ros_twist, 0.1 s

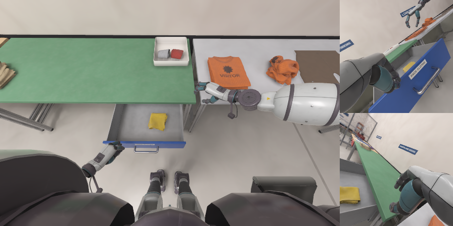R 515 -185 943, 32 35 -88, 59 65 47, 50, tips 22 23 153, 30 93 154, 6 94 154. L 230 292 805, 37 -18 -91, -83 38 -41, 0, tips 21 -51 153, 30 -65 155, 6 -64 154. Base. Head 0 63. Camera 111 0 1514, 45 0 -89, 0 -100 0

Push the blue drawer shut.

right_twist: {linear: {x: 0.000, y: 0.000, z: 0.000}, angular: {x: 0.00, y: 0.00, z: 0.00}}
right_gripper: {position: 0.050}
right_thumb: {thumb_x: 0.000, thumb_y: 0.000, thumb_z: 0.000}
right_index: {index_x: 0.000, index_y: 0.000, index_z: 0.000}
right_middle: {middle_x: 0.000, middle_y: 0.000, middle_z: 0.000}
left_twist: {linear: {x: -0.016, y: 0.008, z: -0.093}, angular: {x: 0.02, y: -0.12, z: 0.01}}
left_gripper: {position: 0.000}
left_thumb: {thumb_x: -0.012, thumb_y: 0.055, thumb_z: 0.033}
left_index: {index_x: -0.001, index_y: -0.037, index_z: 0.019}
left_middle: {middle_x: 0.000, middle_y: -0.019, middle_z: 0.013}
cmd_vel: {linear: {x: 0.000, y: 0.000}, angular: {z: 0.00}}
head: {pan: 0.00, tilt: 0.00}
